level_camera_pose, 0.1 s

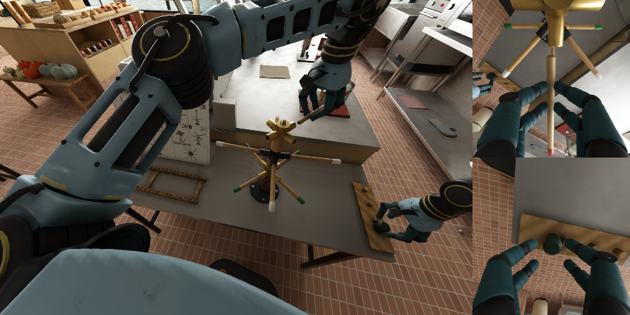R 491 524 148, -1 100 0, -2 0 100, 39, tips 19 -28 131, 19 28 131, -19 28 131, -19 -28 131. L 214 254 367, 9 99 6, -56 0 83, 5, tips 19 10 130, 19 -11 131, -19 -11 130, -19 10 130. Base. Camera 1369, 0 78 63, 100 0 0
R623631287499600500498500600039t500500500i500500500m500500500r500500500 L553564342509599506444500583005t500500500i500500500m500500500r500500500 B500500500

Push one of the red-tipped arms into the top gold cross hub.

R622631287499600500498500600039 L553564342509599506444500583000t500481490i500531480m500529482r500470481
